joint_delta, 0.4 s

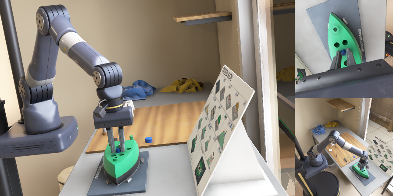R joints 49 50 66 0 64 41, 419 -415 880, -1 0 -100, -100 0 1, 18. Torso joints 467. Base. Camera 591 -1496 1269, -6 97 -22, 99 3 -12

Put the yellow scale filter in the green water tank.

R500497498502506499508 B500500500
